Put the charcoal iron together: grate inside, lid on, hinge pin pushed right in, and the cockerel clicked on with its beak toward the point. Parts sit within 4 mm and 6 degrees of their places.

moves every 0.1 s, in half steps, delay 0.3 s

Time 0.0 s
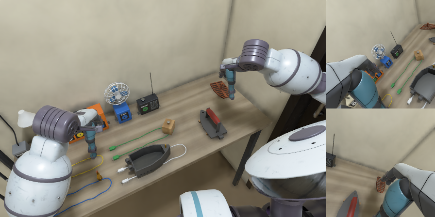C547 R562663432500600500493500600119t521486652i530630654m506630655e666659394 L430661365500600500508500400119t521514652i530370654m506370654e398684263

hold
R500496500 L500496500
R500488500e490506502 L500488500e501494504
R500476500e484506501 L500476500e501484506
R500464498e482496499 L500466500e501474506
R500454498e484484499 L500456498e501464504
R500444498502500500500e482474499 L500446498e499454506
R500438500e480468500 L500438500502500500500e497446507
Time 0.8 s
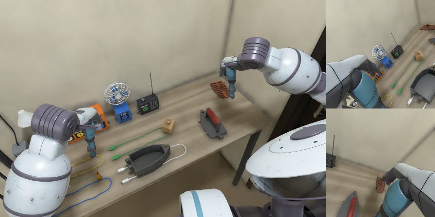C547 R562659432500600500492500600119t521486652i530630654m506630655e664660394 L430657365500600500508500400119t521514652i530370654m506370654e398681264

R500446500e486468498 L500444500e497450505
R500456500e489470496 L502456500e498460502
R500458500e491468495 L502460500e500462502
R500456500e493466493 L500458500e500460500
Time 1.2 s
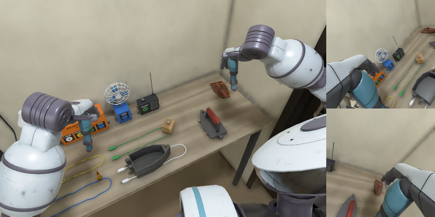C547 R562648432500600500492500600119t521486652i530630654m506630655e660653394 L430645365500600501508501400119t521514652i530370654m506370654e397670265

R500454500e493464493 L500456500e500458500
R500458500e494464491 L500458500e502460500
R500450500502500500500e494458491 L500452500e502454500
R500450498e494456489 L500450498e502452498
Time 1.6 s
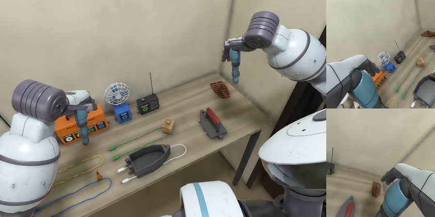C547 R562639432500600500492500600119t521486652i530630654m506630655e659648393 L430638364500600501508501400119t521514652i530370654m506370654e397664265

R500446498e494454489 L500446498502500502500e500448498
R500456498e496460487 L500454498e501456496
R500454500e496460487 L500454500e501454496
R500456500e495460485 L500458500e503456495
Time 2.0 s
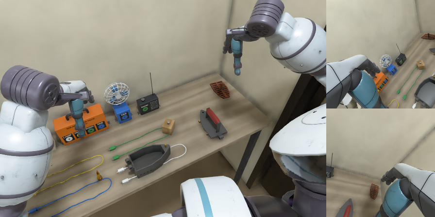C547 R562628432500600501492499600119t521486652i530630654m506630655e657638390 L430626364500600501508501400119t521514652i530370654m506370654e397652265

R500456500e495460483 L500458500e503454493
R500460500e496462478 L500460500e503454493
R500458500e494462477 L500456500e503450491
R500466500e493466473 L502462500e503454491
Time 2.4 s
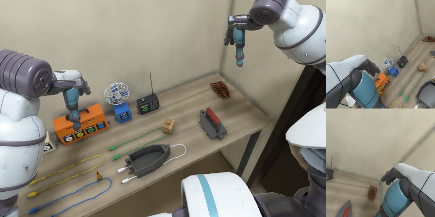C547 R562619432500600501492499600119t521486652i530630654m506630655e656629387 L430617364499600502508502400119t521514652i530370654m506370654e398643264

R500478502e496472468 L500474502498500500500e504460489
R501494504498500500500e494490475 L501490504e505474491
R499506504e490508488 L499502504498500498500
Re491518497
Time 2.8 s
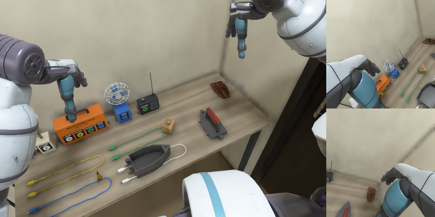C547 R562611432500600501492499600119t521486652i530630654m506630655e655623384 L430609364499600502508502400119t521514652i530370654m506370654e398635263

R498502502500500500500 L498498502500500500500
L500490500
L502496498
hold
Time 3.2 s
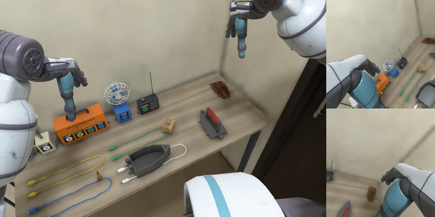C547 R562613432500600499492501600119t521486652i530630654m506630655e654624380 L430610365500600500508500400119t521514652i530370654m506370654e399632262

hold
Ri502500500m501500500
Ri503500500m502500500
Ri503500500m503500500
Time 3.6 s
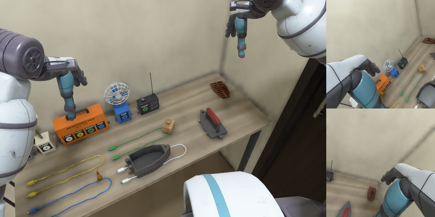C547 R562612432500600500492500600119t521486652i530630654m506630655e654624380 L430609365500600500508500400119t521514652i530370654m506370654e399631262

hold
hold
hold
hold
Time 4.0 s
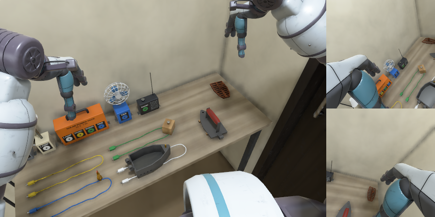C547 R562612432500600500492500600119t521486652i533629654m508630655e654624380 L430609365500600500508500400119t521514652i530370654m506370654e399631262

R500496498t500501500i500496501m500499500e504488501
R501492496t500504501i500493501m500495500e511480502
Rt500507501i500490501m500492500
Rt500510501i500490500m500490500
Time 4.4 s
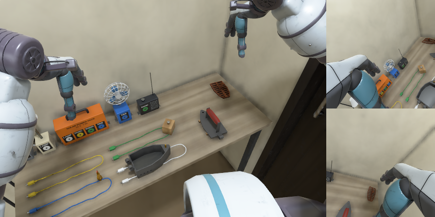C547 R562612432500600500492500600119t521487652i533628654m509630655e654623380 L430609365500600500508500400119t521514652i530370654m506370654e399631262

Rt500511501i501490500m500489500
Rt500511500i501490500m500489500
Rt500511500i500490500m500489500
Rt500511500i500489500m500489500
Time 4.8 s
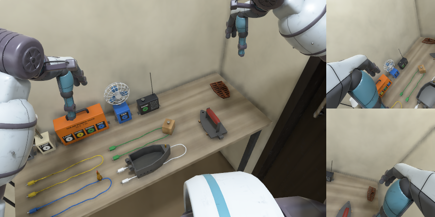C547 R562611432500600500492500600099t522498653i533615655m509619654e655621380 L430609365500600500508500400119t521514652i530370654m506370654e399631262

Rt500510500i500489500m500489500
Rt500510500i500489500m500489500
R497504505t500509500i500490500m500489500
R491516518498502500500t500510500i500489500m500489500e496500501
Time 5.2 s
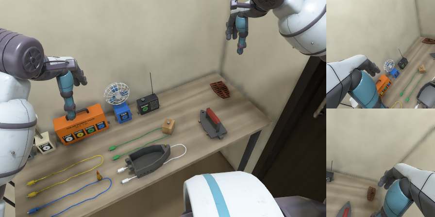C547 R562611432500600500492500600072t522511654i534601655m509605654e655621380 L430609365500600500508500400119t521514652i530370654m506370654e399631262

R481534532494502501500t500509500i500494500m500489500e492500501
R474550547494504503500t500510500i500494500m500495500e488502502
R468568562495504505500t500508500m500495500e486508502
R468584575493506505500t500504500e485510505
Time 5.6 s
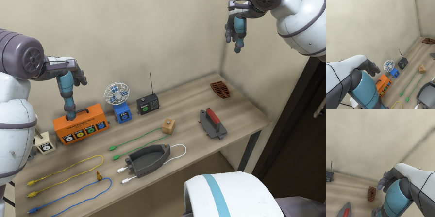C547 R560614435499600498493502600047t522522654i534589655m509591655e654621381 L430609365500600500508500400119t521514652i530370654m506370654e399631262

R470602582493508505500t500500499i500498500m500499500e480512503
R473618590495510505500t500501500i500500499m500499500e480512503
R478632595497512505500t500502500e478514502
R489646597498514502500e476516502
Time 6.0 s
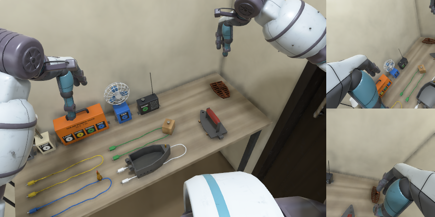C547 R554631449497600492497508600036t522529653i534585655m509586655e650623382 L430609365500600500508500400119t521514652i530370654m506370654e399631262

R503652597500514502500e478516502
R517654595502514502500i500500501e480516502
R532652590504514499500e480516500
R544646586506514499500e480516500
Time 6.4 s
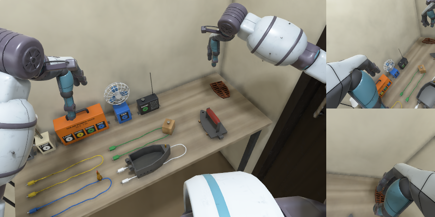C547 R551659468495599489506511599034t522531653i534585654m509586655e645625382 L430609365499600500508500400119t521514652i530370654m506370654e399631262

R554634578510512496500e482516499
R559622567510510496500e484516499
R561602560511510496500e487514498
R562584552511508496500e489510498
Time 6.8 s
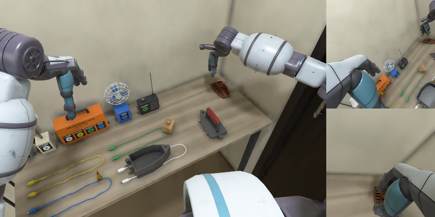C547 R559689486496599491515510598034t522531653i534585655m509586655e639628383 L430609365499600500508500400119t521514652i530370654m506370654e399631262

R556570541509506494500e490510500
R546550530508506497500e494508499
R532534521506504497500e496506499
R521518513506502497500
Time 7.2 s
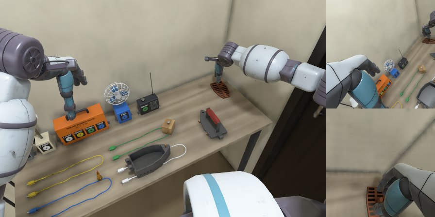C547 R570706496498600496520504598034t522531653i534585655m509586655e637630383 L430609365500600500508500400119t521514652i530370654m506370654e399631262

hold
hold
R500500500
hold
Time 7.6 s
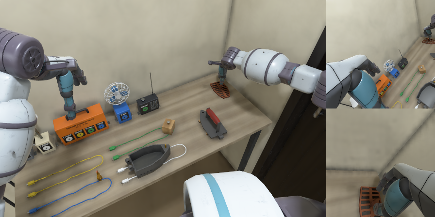C547 R576712500500600500523500597034t522531653i534585655m509586655e635631382 L430609365500600500508500400119t521514652i530370654m506370654e399631262

R500502500t500502500i500497500m500498500
R500508500t500505500i500494500m500495500
R502518500i500494500
R504530499t499505500i500493500m500495500
R502536502t499504500i500493500m500495500
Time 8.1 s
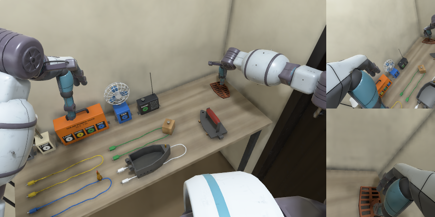C547 R576712500500600500523500597032t522532653i534584655m509585655e635631382 L430609365500600500508500400119t521514652i530370654m506370654e399631262

R502538502t500504500i500493500m500495500
R500534500t500505500i500493500m500495500
R500524500t500505500i500493500m500495500
R500512500t500505500i500493499m500495500
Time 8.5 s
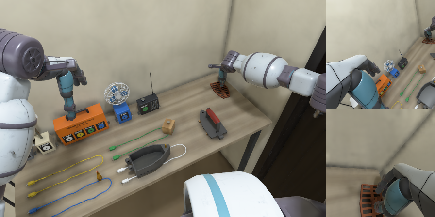C547 R577718500500600500523500597018t521538653i534575655m509578655e633635381 L430609365500600500508500400119t521514652i530370654m506370654e399631262

Rt500502500i500494499m500495500
R500502500t500499500m500495500
Ri499499500m500495500
Rt500502500i499499500m500498500
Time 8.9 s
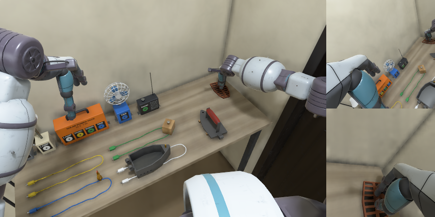C547 R576723500500600500523500597007t521543654i534567655m509572655e632636381 L430609365500600500508500400119t521514652i530370654m506370654e399631262

Rt500506499i499497499m500499499
Rt501507498
Rt501507498i499496498m500499498
Rt501507498m500498499
Rm500497498
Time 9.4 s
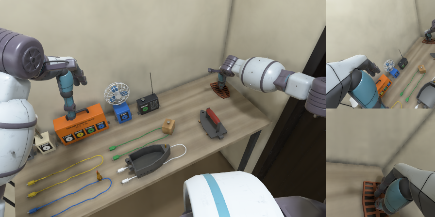C547 R576723500500600500523500597002t521544653i534565655m509568654e631637381 L430609365500600500508500400119t521514652i530370654m506370654e399631262

Rt501507498i499496499m500497499
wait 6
R500486500
R498474498
R490452490500494500500t501508498i499495498e531472505
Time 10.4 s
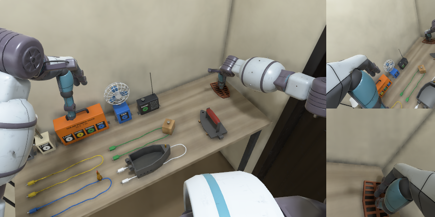C547 R576723500500600500523500597001t521545653i534565655m509568654e631637381 L430609365500600500508500400119t521514652i530370654m506370654e399631262

R479436475500484500500e547466504
R461426452500472500500t501508498m500496498e563466499
R443428429498462500500t501509497i499495498e566472494
R428438413498456500500e562476493
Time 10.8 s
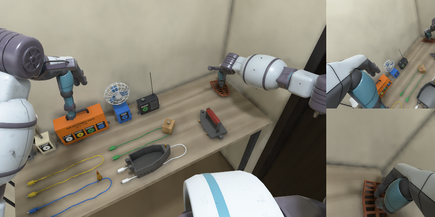C547 R574715498500600501518499598000t522546653i534564654m509568654e637632382 L430609365500600500508500400119t521514652i530370654m506370654e399631262

R421444408498454500500i498495498m499495498e550478493
R418452405498454500500e538480495
R416454405498456502500e528480497
R416460403496456503500e518484499
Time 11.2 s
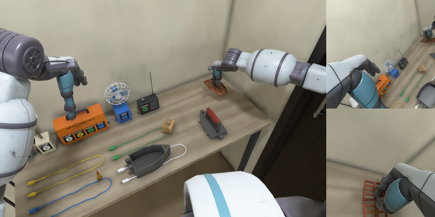C547 R561702482501600501489499599000t522546653i534564654m509568654e649627380 L430609365500600500508500400119t521514652i530370654m506370654e399631262

R416462401496454501500e508486501
R416464401498454500500e501486504
R416468401498456500500e495486505
R414470402498458500500e487488508
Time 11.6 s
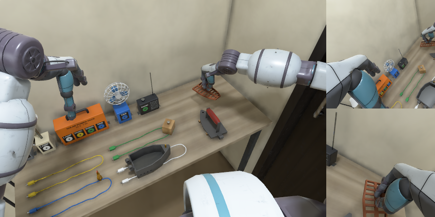C547 R544694463500600501459499591000t522546653i533564654m508567654e654624380 L430609365500600500508500400119t521514652i530370654m506370654e399631262

R414472402498456500500e479488510
R413478400498456500500e473490511
R411478400498458502500e467490510
R411480398498458502500e459494511
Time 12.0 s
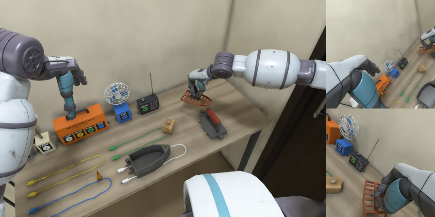C547 R527688443501600501434500575000t522546653i533564654m508567654e652622382 L430609365500600500508500400119t521514652i530370654m506370654e399631262

R411484398498458500500e453496512
R413490398498458500500e446498514
R411492400498460500500e441500512
R413498400498460500500e435502509
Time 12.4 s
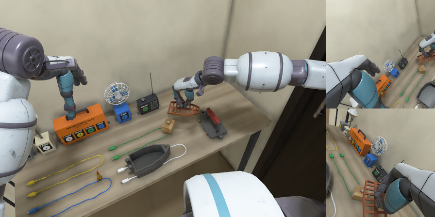C547 R512684425500600501416499555000t522546653i533564654m508567654e646620383 L430609365500600500508500400119t521514652i530370654m506370654e399631262

R413504400498462500500t500509498e430506508
R415510399498464500500e426512505
R416520401500466500500e423518501
R421534408500472502500e424526497
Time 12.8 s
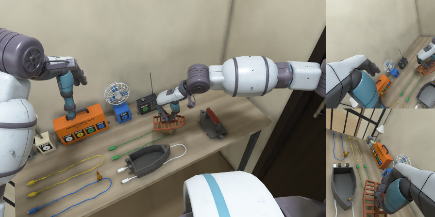C547 R492684402500600500403500526000t521546653i533564654m508567654e631620386 L430609365499600500508500400119t521514652i530370654m506370654e399631262

R429548419500480502500e430532492
R449558440498488500500e445540489
R466558459e463538488
R485546482e484530491
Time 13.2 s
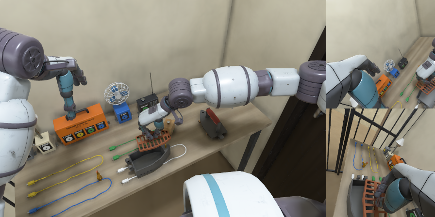C547 R476691383500600501400500506000t521546653i533564654m508567654e615625385 L430609365499600500508500400119t521514652i530370654m506370654e399631262

R495530493e495520493
R500514500e501508496
Re502502498
hold
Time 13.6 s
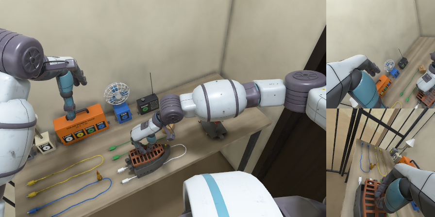C547 R471701377500600500400500504000t521546653i533564654m508567654e610632383 L430609365500600500508500400119t521514652i530370654m506370654e399631262

hold
R502498500
hold
R502498502500494502500
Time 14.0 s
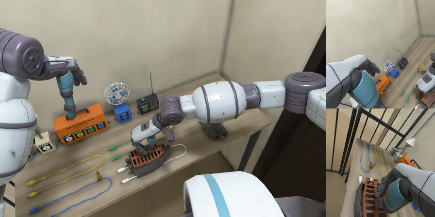C547 R471702377500600500400500504000t521546653i533564654m508567654e610632383 L430609365500600500508500400119t521514652i530370654m506370654e399631262

R501504506500484502500
R501510508500480500500
R501514504
R502520500
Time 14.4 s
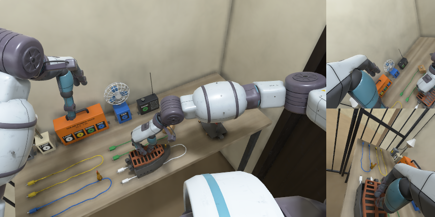C547 R471702378499600500400499499000t521546653i533564654m508567654e610632383 L430609365500600500508500400119t521514652i530370654m506370654e399631262

R502530498
R502536500e495516495
R500536500e495514495
R500536500e495516495
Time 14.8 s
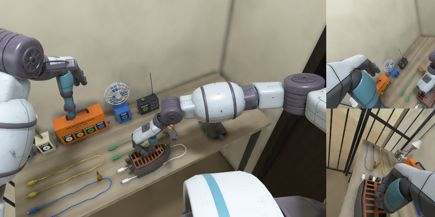C547 R471707378500600500400499493000t521546653i533564654m508567654e609634382 L430609365500600500508500400119t521514652i530370654m506370654e399631262

R500538498
R500534498t499508497
R500524500
R500516500
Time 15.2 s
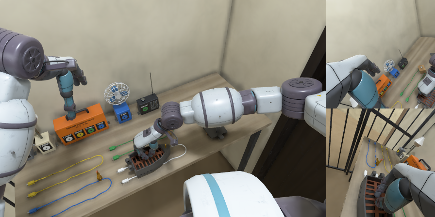C547 R471716378500600499400500493000t521546653i533564654m508567654e608638381 L430609365500600500508500400119t521514652i530370654m506370654e399631262

R502512498
R500506498
hold
hold
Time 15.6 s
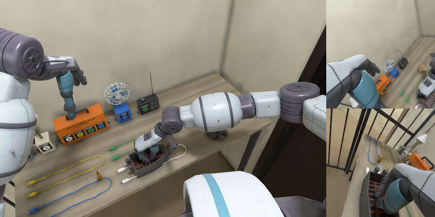C547 R471720378499600500400499493000t521546653i533564654m508567654e608641380 L430609365500600500508500400119t521514652i530370654m506370654e399631262

hold
hold
hold
R502500500
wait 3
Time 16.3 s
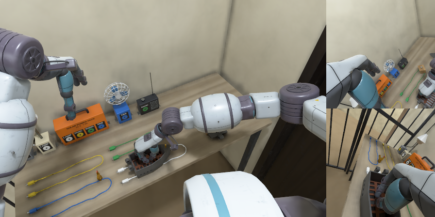C547 R471720378499600500400499493000t521546653i533564654m508567654e608641380 L430609365500600500508500400119t521514652i530370654m506370654e399631262

R500502502t500505499i500498500m500498499
Rt499500500i500499500m500499500
Rt500499500i500501500m500501500
Rm500501500
Rt500499500i500502500m500502500
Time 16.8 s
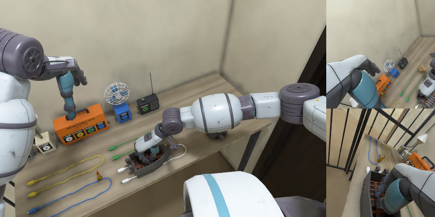C547 R472721378499600500400499493000t521545653i534564655m508567654e608641379 L430609365500600500508500400119t521514652i530370654m506370654e399631262

Rm500502500
Rt500495500i500506500m500506500
Ri500511500m500507500
Rm501506500
Rt501500500i500505500m501502500
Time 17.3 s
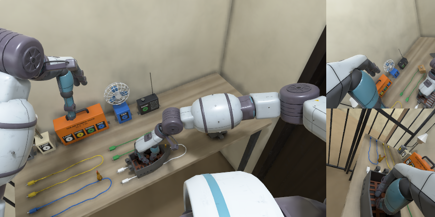C547 R472721378499600500400499493006t520543653i534567655m508571654e608641379 L430609365500600500508500400119t521514652i530370654m506370654e399631262

R500490500
R500474498i500499500
R500446500
R502416500e507450519
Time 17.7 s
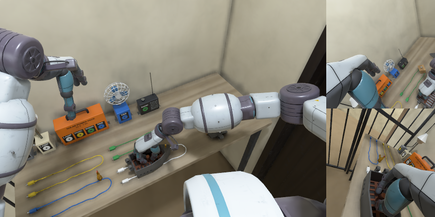C547 R472720378499600500400499493016t521540653i534576654m509576654e608641380 L430609365500600500508500400119t521514652i530370654m506370654e399631262

R521406515502496498500
R555422535503492493500
R585450554502490489500
R596462562502488489500
